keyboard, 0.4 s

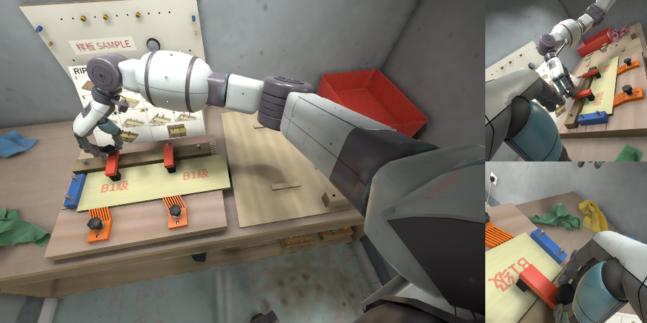R -429 523 439, 0 100 1, -90 1 -43, 28, tips 21 35 153, 33 84 155, 9 82 155. L -710 412 186, 26 94 23, -71 34 -62, 119, tips 21 14 152, 30 -130 154, 6 -130 154. Base. Head -27 54. Camera 654, 0 81 59, 100 0 0

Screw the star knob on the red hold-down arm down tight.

R> a1 q21 x19 thumb 2 15 -5 index -1 -9 -3 middle 0 -6 -3
